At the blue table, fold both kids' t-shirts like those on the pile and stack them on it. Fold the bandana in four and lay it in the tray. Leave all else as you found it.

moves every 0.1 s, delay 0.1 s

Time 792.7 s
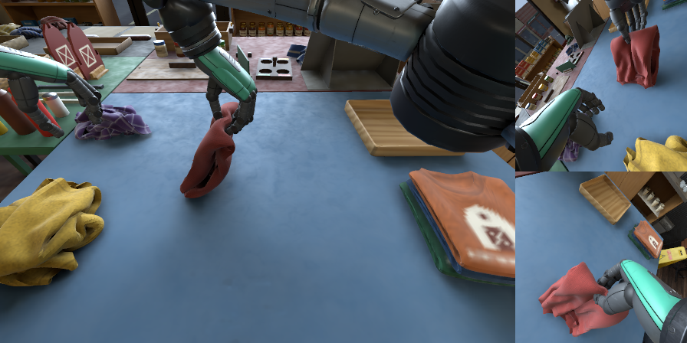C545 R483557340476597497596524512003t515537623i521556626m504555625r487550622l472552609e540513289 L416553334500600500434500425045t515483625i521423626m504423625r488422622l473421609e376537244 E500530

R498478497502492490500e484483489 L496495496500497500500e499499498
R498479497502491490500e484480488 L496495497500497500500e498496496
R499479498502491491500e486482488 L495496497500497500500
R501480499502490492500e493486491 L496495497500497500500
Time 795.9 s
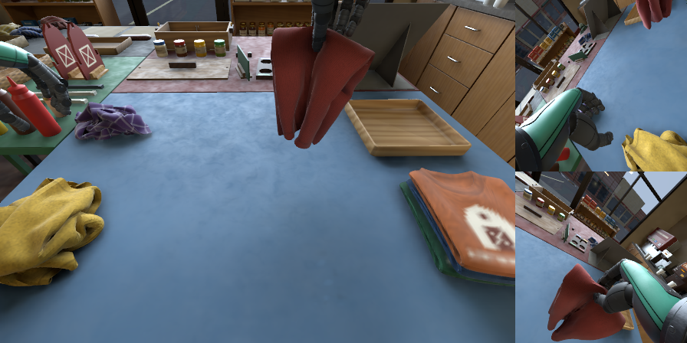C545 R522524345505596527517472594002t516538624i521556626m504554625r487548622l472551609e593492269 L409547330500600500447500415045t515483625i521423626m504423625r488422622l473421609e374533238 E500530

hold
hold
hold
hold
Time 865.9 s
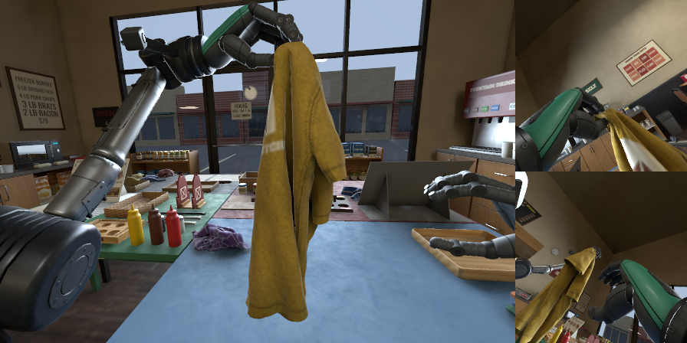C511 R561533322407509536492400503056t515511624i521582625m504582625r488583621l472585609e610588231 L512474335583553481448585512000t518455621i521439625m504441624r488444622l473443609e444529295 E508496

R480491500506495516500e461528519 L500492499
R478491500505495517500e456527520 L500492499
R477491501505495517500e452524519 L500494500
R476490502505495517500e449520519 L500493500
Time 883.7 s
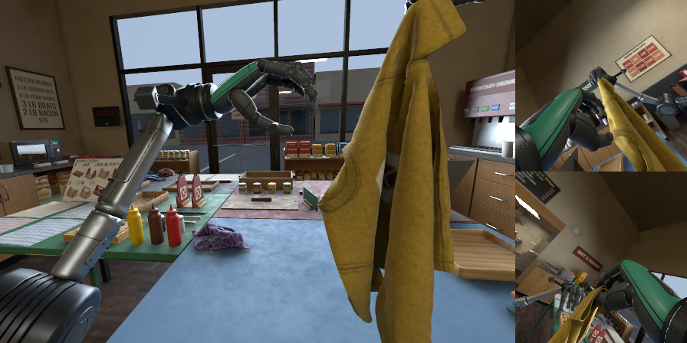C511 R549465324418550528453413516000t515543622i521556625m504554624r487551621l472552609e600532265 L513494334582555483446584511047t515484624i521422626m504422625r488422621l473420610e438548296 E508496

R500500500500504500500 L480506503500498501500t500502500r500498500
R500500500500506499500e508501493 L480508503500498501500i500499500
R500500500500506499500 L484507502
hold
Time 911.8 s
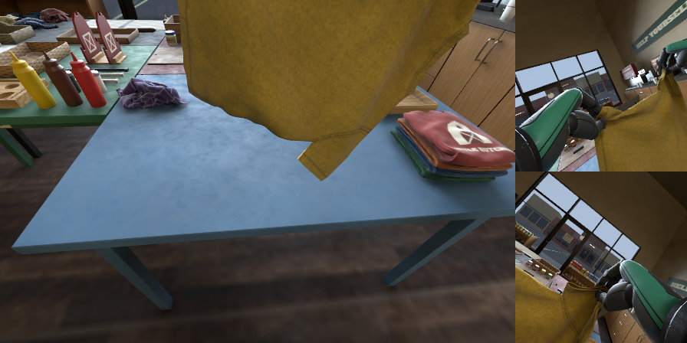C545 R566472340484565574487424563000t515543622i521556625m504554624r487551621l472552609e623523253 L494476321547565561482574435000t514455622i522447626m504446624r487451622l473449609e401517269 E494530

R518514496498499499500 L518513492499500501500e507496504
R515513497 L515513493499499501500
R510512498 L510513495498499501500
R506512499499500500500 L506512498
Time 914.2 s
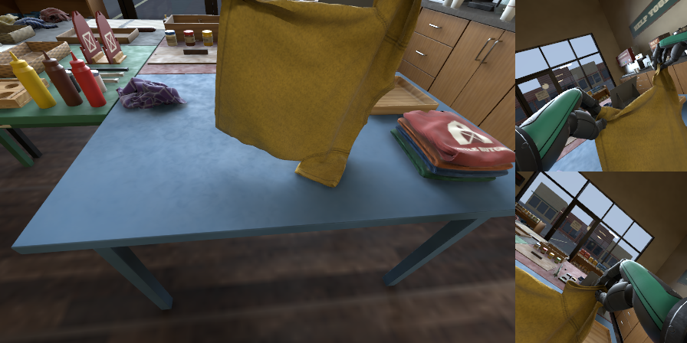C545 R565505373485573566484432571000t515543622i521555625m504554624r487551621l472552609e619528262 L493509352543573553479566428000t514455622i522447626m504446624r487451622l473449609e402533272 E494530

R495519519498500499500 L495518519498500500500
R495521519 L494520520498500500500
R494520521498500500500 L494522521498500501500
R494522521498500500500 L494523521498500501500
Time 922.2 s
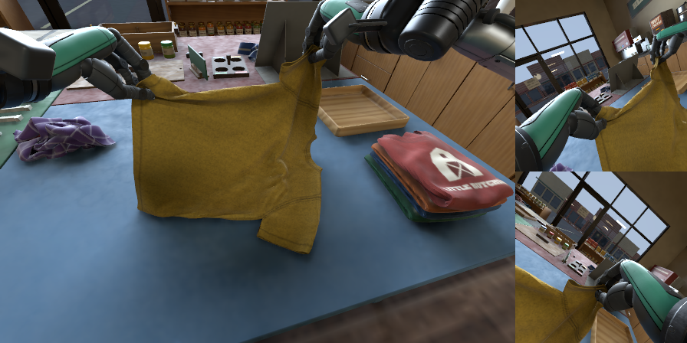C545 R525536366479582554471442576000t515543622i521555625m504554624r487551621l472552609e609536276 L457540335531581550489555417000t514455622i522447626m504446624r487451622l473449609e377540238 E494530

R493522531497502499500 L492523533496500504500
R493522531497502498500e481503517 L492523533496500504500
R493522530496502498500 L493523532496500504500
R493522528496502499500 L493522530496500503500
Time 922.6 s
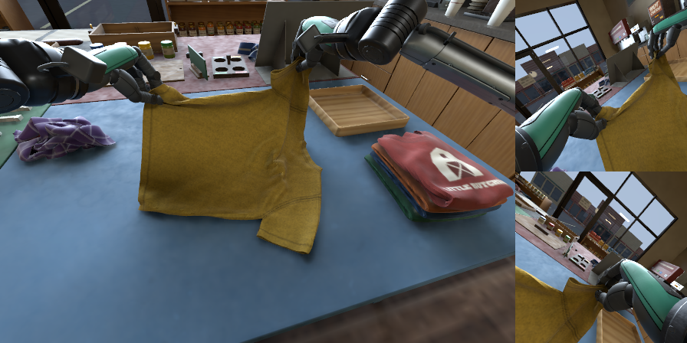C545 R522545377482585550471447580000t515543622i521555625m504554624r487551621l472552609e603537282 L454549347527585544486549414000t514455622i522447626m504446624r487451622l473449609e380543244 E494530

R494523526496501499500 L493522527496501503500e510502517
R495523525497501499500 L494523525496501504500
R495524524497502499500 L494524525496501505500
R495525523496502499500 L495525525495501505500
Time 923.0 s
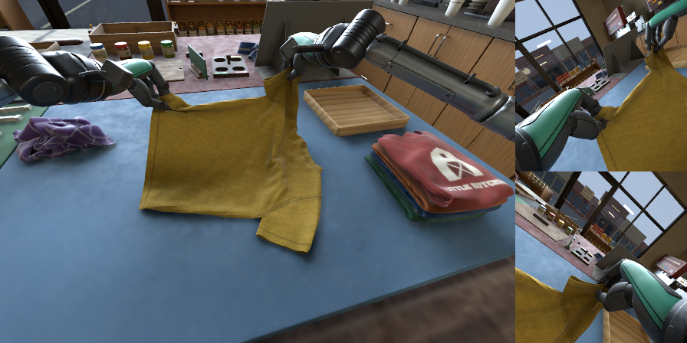C545 R519555389485588545472453583000t515543622i521555625m504554624r487551621l472552609e594539288 L451559359523589538483543411000t514455622i522447626m504446624r487451622l473449609e385545252 E494530

R495525522496501498500 L495525524495500504500
R495525521497501498500 L495524522496500504500
R495523518497501499500 L496523519497501505500
R496521516497501499500 L497520516497501505500
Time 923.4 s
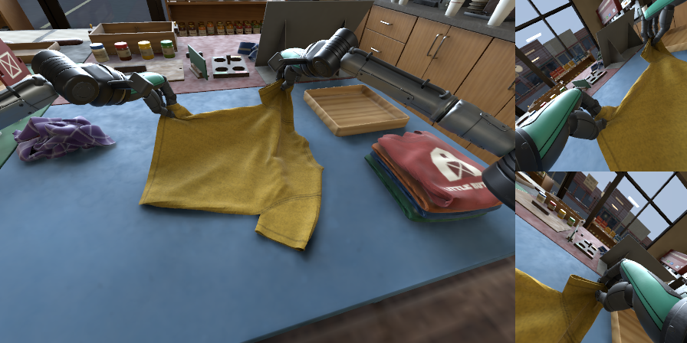C545 R517567399488591539472459587000t515543622i521555625m504554624r487551621l472552609e582542294 L448572370517594531479534408000t514455622i522447626m504445624r487451622l473449609e392547261 E494530

R497519514497501499500e482500506 L498517514497501504500
R497517512498501499500 L498515513497500504500
R498515511498501499500 L498515512497500504500
R498516509497501499500 L498513511497501504500
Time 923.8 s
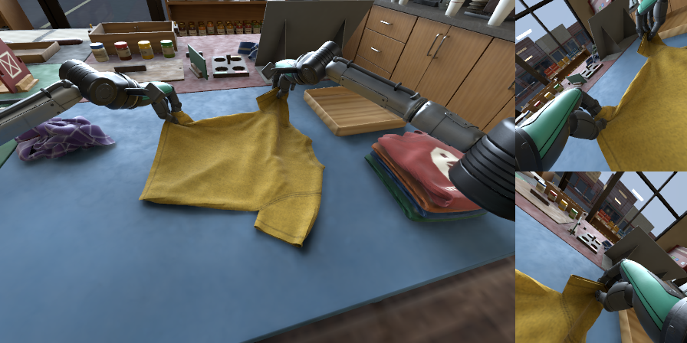C545 R515574404489593536473463589000t515543622i521555625m504554624r487551621l472552609e576542296 L447578375512596526476528407000t514455622i522447626m504445624r487451622l473449609e396548265 E494530

R498515508498501500500 L499512510497501504500
R498512507498501500500 L499510508497500503500
R499509505 L499508506498500503500
R499506504 L499506504499500502500
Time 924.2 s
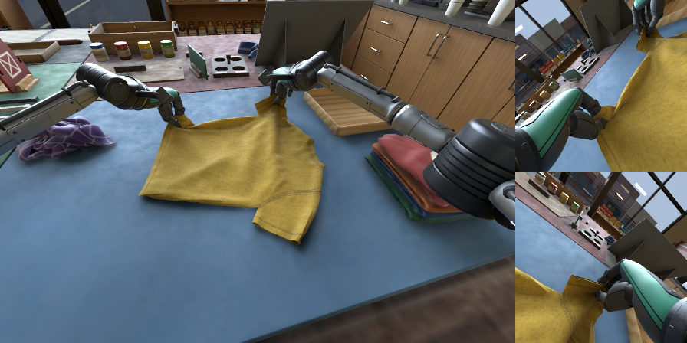C545 R515581408490594532474467591000t515543622i521555625m504554624r487551621l472552609e569543297 L446584380508597521474522406000t514455622i522447626m504445624r487451622l473449609e401548269 E494530

hold
hold
hold
hold
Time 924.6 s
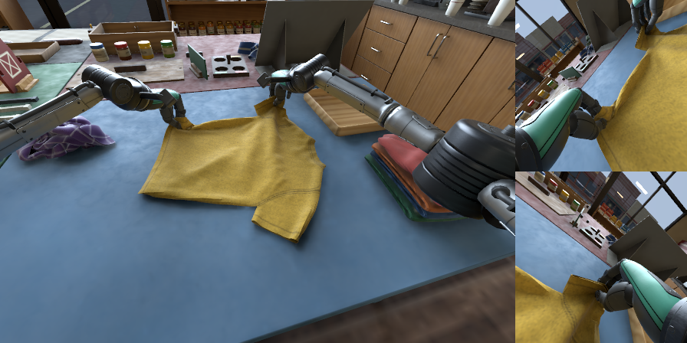C545 R514583409491594532474467591000t515543622i521555625m504554624r487551621l472552609e567544297 L445585381506598520473521406000t514455622i522447626m504445624r487451622l473449609e403549270 E494530

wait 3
R500494497500501500500 L500499499
R500488494500502500500 L500498499501501500500
R500483491500503500500 L500497498503501499500
R500481488500503500500 L500498497504501499500
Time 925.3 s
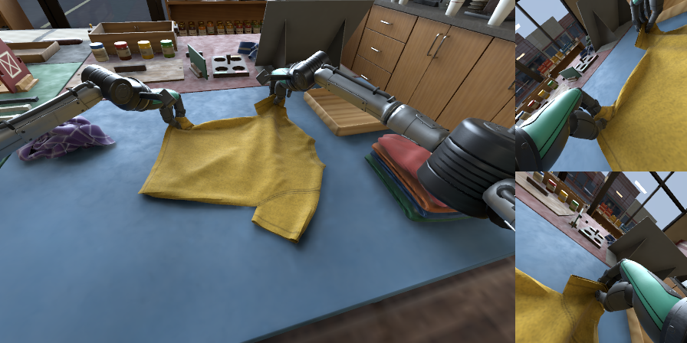C545 R514581408491594532475467591000t515543622i521555625m504554624r487551621l472552609e569543297 L445585381506598521473522406000t514455622i522447626m504445624r487451622l473449609e402549270 E494530

R501481486501504500500 L499498497504501499500e493499494
R500482485501504500500 L499497497504501499500
R500484483501504500500 L500496497504501498500
R500485481502505500500 L499498497504501498500
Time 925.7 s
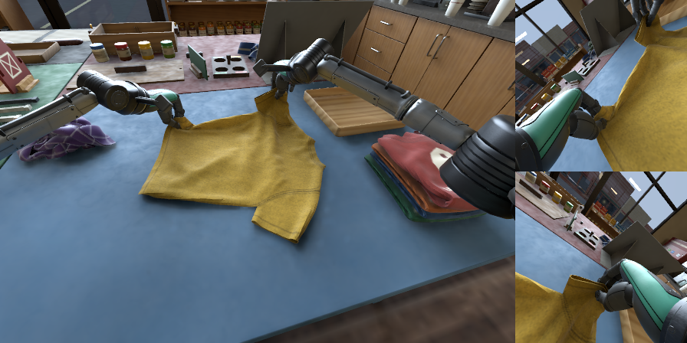C545 R514573403493594534480466592000t515543622i521555625m504554624r487551621l472552609e575541296 L445584380508596526472528408000t514455622i522447626m504445624r487451622l473449609e399549268 E494530

R501486478502506500500e517495495 L500497497505501498500
R500487476502507501500e516495495 L499498496505501499500
R500489474503508501500 L499498496504502499500
R500491473503508500500 L500498496504502498500
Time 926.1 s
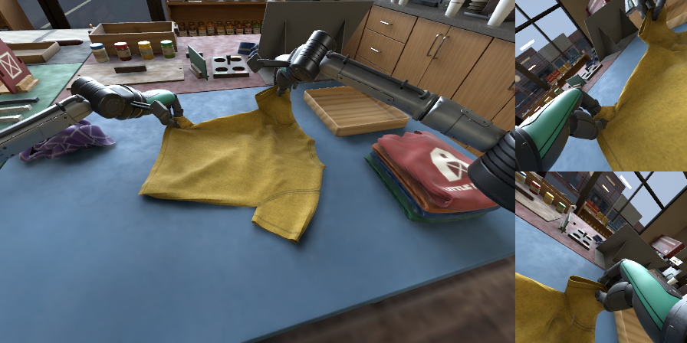C545 R515567394495593537488462592000t515544622i521555625m504554624r487551621l472552609e582540294 L445584379510594533471534411000t514455622i522447626m504445624r487451622l473449609e397550265 E494530

R501493473503508500500 L499499497504501498500
R500496473503507500500 L499500497504501498500
R500500472503507500500 L500499496504501499500
R500503472503508499500e506501497 L499500496503500499500
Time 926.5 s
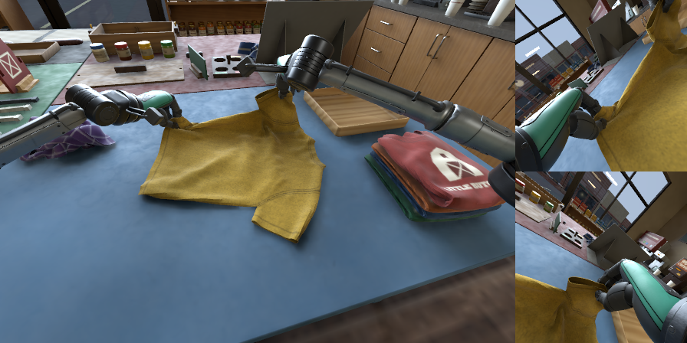C545 R515564382499590543499457590000t514544622i521555625m504554624r487551621l472552609e587541291 L445583378513592538470540413000t514455622i522447626m504445624r487451622l473449609e394551262 E494530

R500507471503508499500 L500501496503500499500
R500510470503508499500 L500501496504501498500
R500512471502508499500 L499501496504501498500
R500513472502507499500 L499502496503501499500
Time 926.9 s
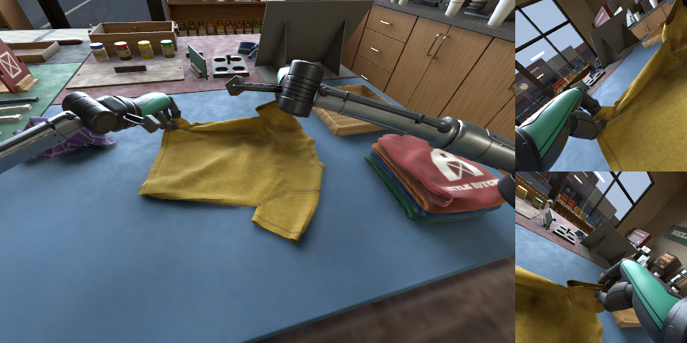C545 R516566370505588547509452588000t514544622i521555625m504554624r487551621l472552609e590543290 L445583376515589543470545416000t514455622i522447625m504446624r487451622l473449609e393553259 E494530

R499514475502506500500 L500502496503501499500
R500515478501506500500e498506500 L500502495504501499500
R500515482500506499500e496505501 L500502495504501499500
R499517484499505499500e495506501 L499502496503500499500
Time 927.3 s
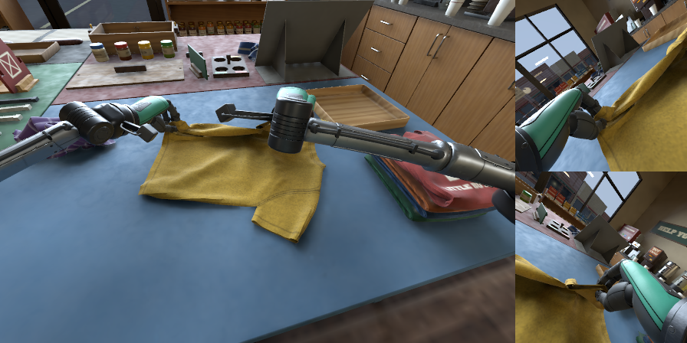C545 R516572360509586550518450585000t514544622i522555625m504554624r487551621l472552609e590546289 L445584375517587547470550419000t514455622i522447625m504446624r487451622l473449609e391554257 E494530

R499519485499505500500 L500502497502500498500
R500520486500505500500 L500502497502501499500
R500519488500504500500 L499501497502501499500
R500518490499503499500 L499502497502500499500
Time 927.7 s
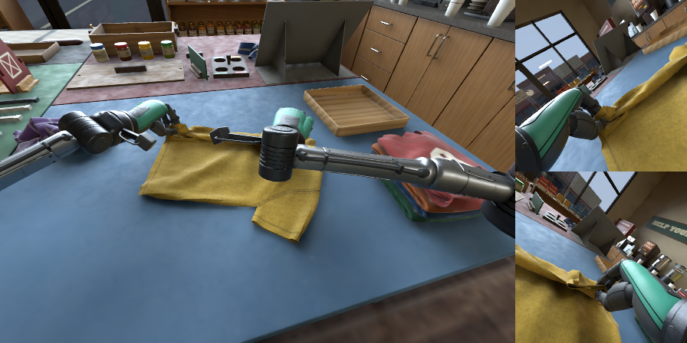C545 R516580353513586549524450583000t514544622i522555625m504555624r487551621l472552609e588550289 L445585373519584550470554421000t514455622i522447625m504446624r487451622l473449609e390556255 E494530

R500515493499502499500 L500501497502500499500
R500511495500502500500 L500501498
L500500499
R500502499
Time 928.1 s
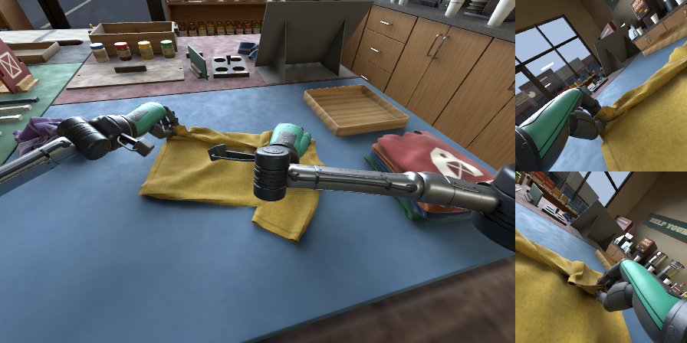C545 R516586350515587548526450583000t514544622i522555625m504555624r487551621l472552609e587553289 L445586372520583552470556422000t514455622i522447625m504446624r487451622l473449609e389557253 E494530

hold
hold
L500500500499501498500
L500499499498502495500
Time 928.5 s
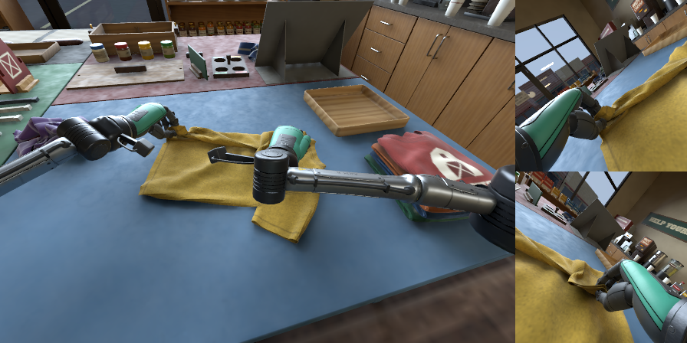C545 R516587350515587548527450582000t514544622i522555625m504555624r487551621l472552609e587554289 L445586372521583552470556422000t514455622i522447625m504446624r487451622l473449609e389557253 E494530

L499499499498503492500
L498499499497504491500
L497499499496505490500
L497498499496504489500
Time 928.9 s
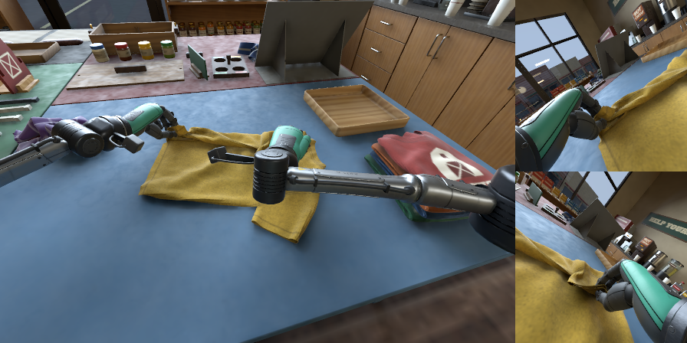C545 R516587350515587548527450582000t514544622i522555625m504555624r487551621l472552609e587554289 L445586372532582547473556422000t514455622i522447625m504446624r487451622l473449609e388553254 E494530

L498498499496504487500
L499498499496506486500
L498498499496506486500
L498499499497505487500
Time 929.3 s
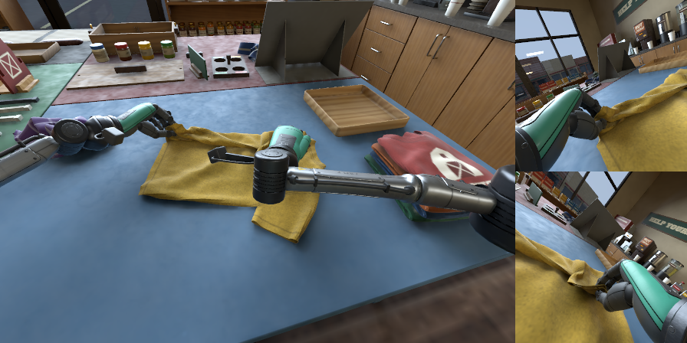C545 R516587350515587548527450582000t514544622i522555625m504555624r487551621l472552609e587554289 L444585371551577539477556420000t514455622i522447625m504446624r487451622l473449609e389557253 E494530

L498499498497505488500
L499499498497505489500
L499499499498504491500
L499500500499502493500
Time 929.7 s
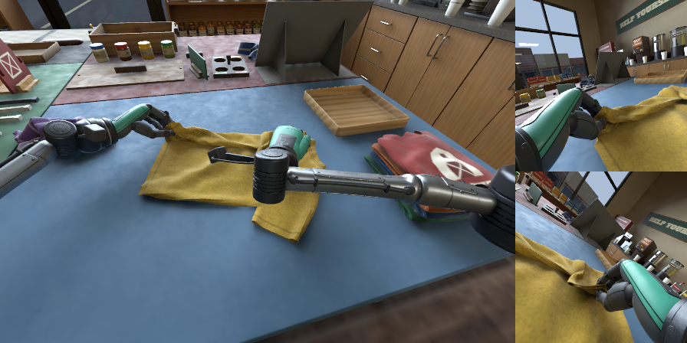C545 R516587350515587548527450582000t514544622i522555625m504555624r487551621l472552609e587554289 L444584371566568532481556419000t514455622i522447625m504446624r487451622l473449609e393564254 E494530

L499499500499501496500
hold
hold
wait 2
R500499500499500500500t503513495 L501500499500499501500t503488495i498511496
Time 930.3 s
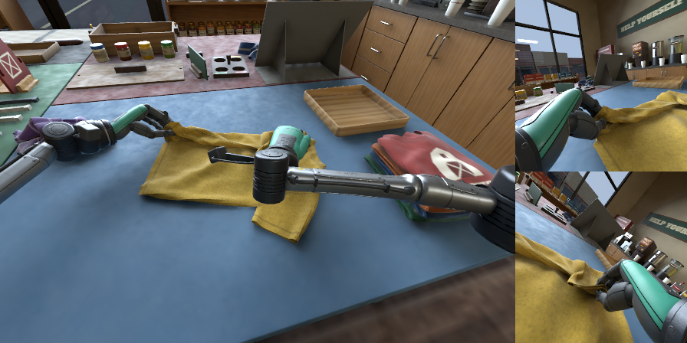C545 R516587350515587548527450582000t514544622i522555625m504555624r487551621l472552609e587554289 L444584370569565530483556419000t514455622i522447625m504446624r487451622l473449609e395566254 E494530

R500499499498500501500t502507498i499494498m501500500r500502500l500503500 L501499498499498503500t502494498i499506497m500501499r500497500l499497500
R500499498496500502500t501497501i499500499m500503501r500506500l500505500 L501499497497497505500t501505501i499498499m500497500r500493500l499493500
R500499498495500502500t501492502i500503500m500504501r500508500l501506500 L502498495496496507500t501508502i500495500m500497501r500493500
R499498498494499502500t501486502i500507500m500508501r500508500l500510500 L503498494496495508500t502516503i500490500m500491501r500488500l500488500
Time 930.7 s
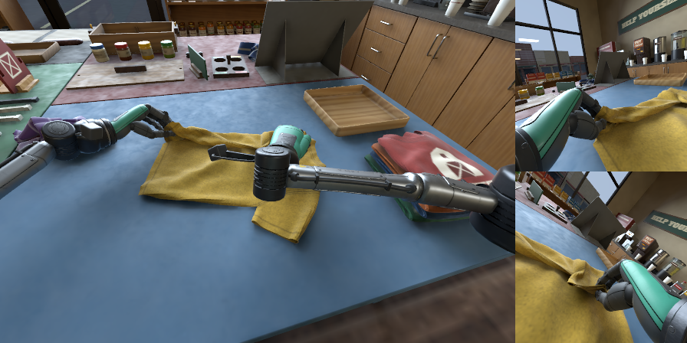C545 R516587349514588545527453584000t514543623i521556626m504556624r487553621l472555609e587553289 L444584370566569531483553417000t513456622i521446625m504444624r487448622l472447609e393563253 E494530

R499498497493499502500t500491501i500504500m500503500r500504500l500505500 L503499494496494508500t501510502i500494501m500497501r500494500l500494500
R499498496493499502500t500491500i500507500m500506500r500507500l500507500e502495501 L503499494495494509500t500509501i500492500m500493500r500491500l501492500
R499499496493499502500t500498500i500502500m500501500r500503500l500503500 L503499493494495509500t500501500i500499500m500499500r500498500l501497500
R499500496492499503500t500494500i500506500m500506500r500507500l500507500 L503499493493494510500t500505500i500494500m500493500r500493500l500492500e493466503
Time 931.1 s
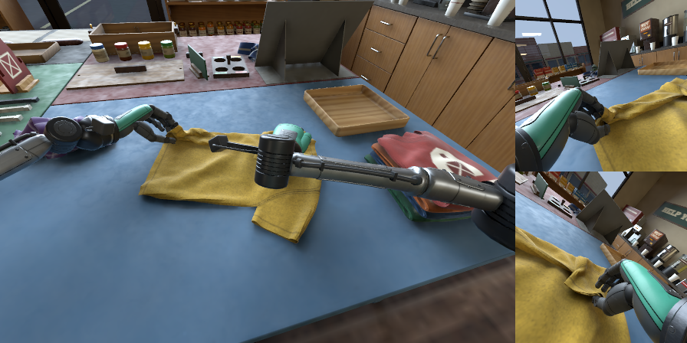C545 R516586348511593536527462588015t515531624i521562625m504562625r487561621l472563609e588552289 L445584368554578531484546413016t515469625i521438626m504438625r487438622l472437609e387553252 E494530

R499500496491499503500t500498500i500502500m500503500r500503500l500503500 L504500493492494511500t500501500i500499500m500499500r500499500l500498500
R499500495490499503500t500494500i500506500m500507500r500507500l500507500 L504499492490493512500t500506500i500494500m500494500r500494500l500494500
R498501494490498503500t500498500i500502500m500502500r500502500l500502500 L505502491488492513500t500501500i500499500m500499500r500499500l500499500
R498501493490498503500t500494500i500506500m500506500r500506500l500506500 L505501492489492513500t500507500i500494500m500494500r500493500l500494500
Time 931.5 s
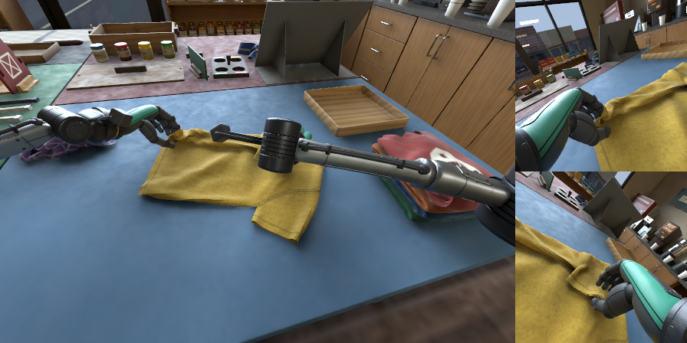C545 R515587346507597524527475593025t515527624i521567625m504567625r487567621l472569609e588552289 L446585364539589525486533407024t515473625i521434625m504434625r487433622l472431609e386542254 E494530

R498501493490498503500t500498500i500502500m500502500r500502500l500502500 L505501491489494513500t500501500i500499500m500499500r500499500l500499500
R498500493491498502500t500495500i500505500m500505500r500505500l500505500 L505501490490495512500t500507500i500494500m500494500r500494500l500494500
R498500492493498502500t500498500i500502500m500502500r500502500l500502500 L505501490491495510500t500501500i500499500m500499500r500499500l500499500
R497499492495498501500t500496500i500504500m500504500r500504500l500504500 L504501489493496509500t500506500i500494500m500494500r500494500l500494500
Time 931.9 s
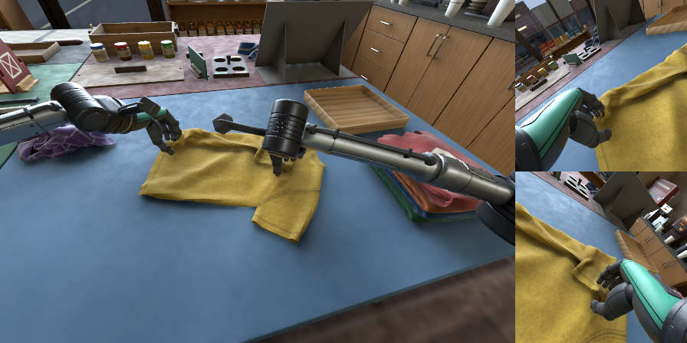C545 R514587342503599510525490596034t515522624i521571625m504572625r487572621l472574609e589552289 L447586360520597513491515402033t515477625i521429625m504429625r487429622l472427609e388538258 E494530

R497500493496498501500i500502500m500502500r500502500 L503500489495497508500t500501500i500499500m500499500r500499500l500499500
R497499493497498501500t500497500i500503500m500502500r500502500l500503500 L503500488495497507500t500506500i500494500m500494500r500495500l500494500
R497499492497498501500t500497500m500502500r500502500 L503500488495498506500t500501500i500499500m500499500r500499500l500499500
R497499492497498501500t500498500 L503500487496498506500t500504500i500496500m500496500r500496500l500496500e502493503
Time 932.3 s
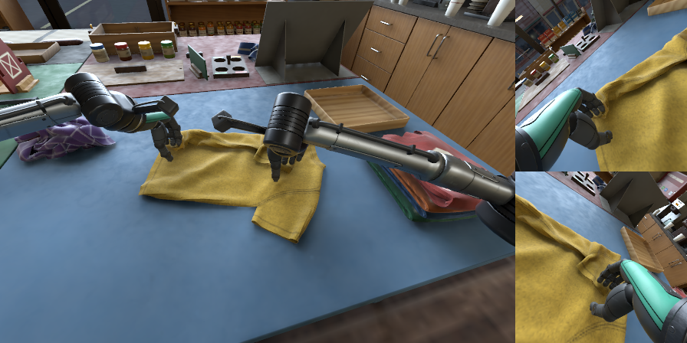C545 R513587339501600504523496597041t515519624i521575625m504575625r487576622l472578609e589552288 L448587355508600505496506400041t515481625i521425626m504425626r487424622l472422609e390536261 E494530

R497500492498497500500 L502500487497498505500e501493501
R499500493499497500500 L502500487498498504500
R500498493499497500500 L501498488499497502500
R501496492499496500500 L500497486499497501500
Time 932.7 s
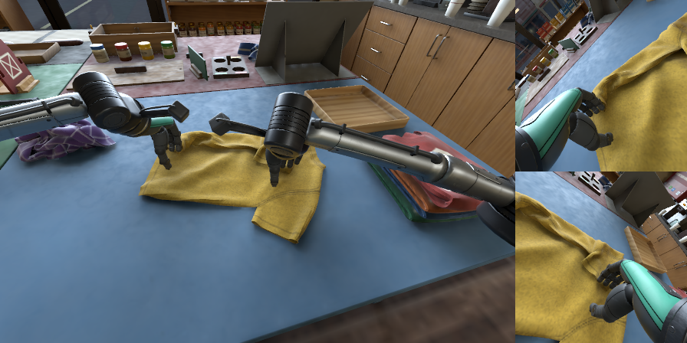C545 R512587336500600501519499598044t515517624i521576625m504577625r487577621l472579609e589552288 L449587350501600501499501400049t515485625i521421626m504421626r487421622l472419609e390534261 E494530

R501492491500495500500 L499492486500497500500
R501487491502494500500 L499487485502497500500
R502482490502493500500 L498482483503496500500
R503478490502492500500e511488497 L497479483503496501500
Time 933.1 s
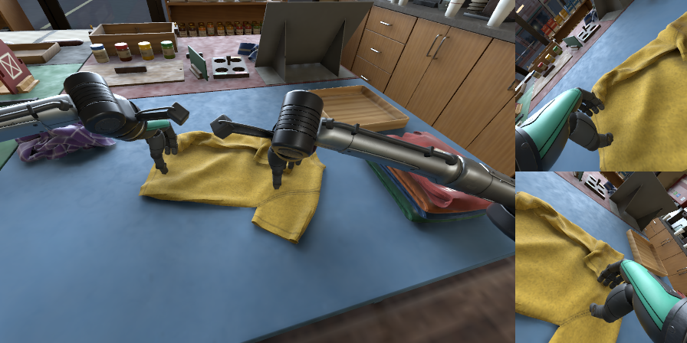C545 R512584332500600501512499599044t515517624i521576625m504577625r487577621l472579609e592551287 L449584344500600502503502400049t515485625i521421626m504421626r487421622l472419609e388533258 E494530

R502476490502492500500 L497476484503496501500
R502476492502492499500 L498476485503497500500
R502478493502493500500 L498478487503497500500
R501482494502494500500 L498482490503497501500e496491493
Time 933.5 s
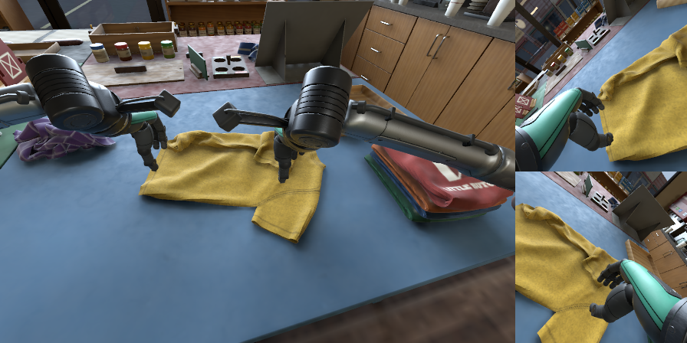C545 R513574328500600505500495600045t515517624i521576625m504577625r487577621l472579609e596546286 L448574337500600507509507401049t515485625i521421626m504421626r487421622l472419609e384531253 E494530

R501486495502495500500 L499487493502498501500
R501492497 L499493496501499500500
hold
hold
